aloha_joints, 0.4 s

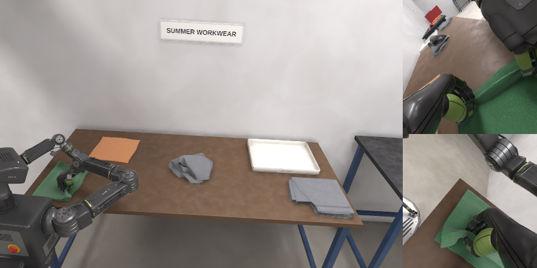R joints 93 38 -88 111 103 -57 -18, 395 -17 26, 1 0 -100, 2 100 0, 9, tips 16 39 122, 21 60 124, 4 65 124, -12 62 122, -28 63 110. L joints 82 10 -65 56 98 -80 -50, 566 -19 25, 0 -1 -100, 2 100 -1, 3, tips 16 -42 121, 21 -59 123, 4 -62 124, -12 -61 122, -28 -64 110. Torso joints 235. Base. Camera -759 -790 1154, 85 5 -52, 8 -100 5
[1.423, 0.182, -1.126, 0.969, 1.705, -1.396, -0.865, 0.04, 0.016, -0.042, 0.121, 0.021, -0.059, 0.123, 0.004, -0.062, 0.124, -0.012, -0.061, 0.122, -0.028, -0.064, 0.110, 1.617, 0.657, -1.529, 1.944, 1.804, -0.997, -0.313, 0.09, 0.016, 0.039, 0.122, 0.021, 0.060, 0.124, 0.004, 0.065, 0.124, -0.012, 0.062, 0.122, -0.028, 0.063, 0.110, 0.235, 0.000, 0.000, 0.000]

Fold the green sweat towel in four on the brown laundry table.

[1.424, 0.182, -1.126, 0.970, 1.705, -1.396, -0.864, 0.00, 0.018, -0.058, 0.114, 0.020, -0.048, 0.119, 0.004, -0.056, 0.122, -0.012, -0.059, 0.121, -0.028, -0.060, 0.110, 1.617, 0.657, -1.529, 1.944, 1.804, -0.997, -0.312, 0.00, 0.018, 0.056, 0.115, 0.020, 0.052, 0.121, 0.004, 0.059, 0.123, -0.012, 0.060, 0.121, -0.027, 0.062, 0.110, 0.235, 0.000, 0.000, 0.000]
